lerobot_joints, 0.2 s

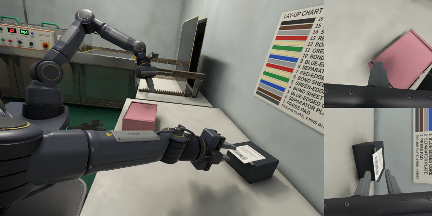R joints 43 67 59 80 -164 15 -1, 757 -238 94, 93 25 -26, 25 6 97, 30. L joints 39 29 46 93 -11 45 -52, 549 190 146, 35 -51 -79, -81 -59 3, 0. Torso joints 345. Base. Camera 446 -640 392, 18 91 -37, 98 -14 14
{"right_j1.pos": 43.2, "right_j2.pos": 66.6, "right_j3.pos": 59.2, "right_j4.pos": 80.4, "right_j5.pos": -163.6, "right_j6.pos": 14.8, "right_j7.pos": -0.5, "right_grip.pos": 28, "left_j1.pos": 39.1, "left_j2.pos": 29.2, "left_j3.pos": 45.5, "left_j4.pos": 93.3, "left_j5.pos": -11.3, "left_j6.pos": 44.7, "left_j7.pos": -51.6, "left_grip.pos": 0, "t1.pos": 345.0, "forward.pos": 0.0, "left.pos": 0.0, "turn_left.pos": 0.0}

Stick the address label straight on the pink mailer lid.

{"right_j1.pos": 40.5, "right_j2.pos": 69.9, "right_j3.pos": 59.5, "right_j4.pos": 75.0, "right_j5.pos": -159.7, "right_j6.pos": 13.4, "right_j7.pos": -6.4, "right_grip.pos": 27, "left_j1.pos": 39.1, "left_j2.pos": 29.3, "left_j3.pos": 45.5, "left_j4.pos": 93.3, "left_j5.pos": -11.3, "left_j6.pos": 44.7, "left_j7.pos": -51.6, "left_grip.pos": 0, "t1.pos": 345.4, "forward.pos": 0.0, "left.pos": -0.1, "turn_left.pos": 0.0}
